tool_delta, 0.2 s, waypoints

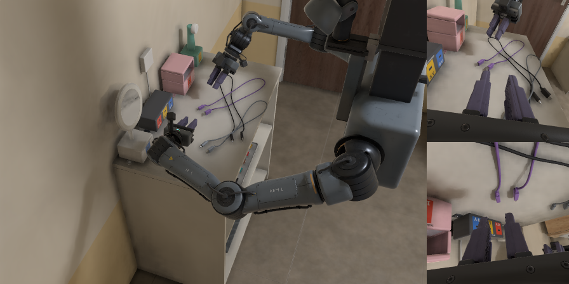R -13 1254 1513, -53 71 -47, 67 0 -75, 23. L -97 1217 1254, 36 26 89, 93 0 -38, 24. Base. Camera 1345, -1 73 69, 100 1 0

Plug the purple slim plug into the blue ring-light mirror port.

R502502536501500501500 L500500499 B500500500
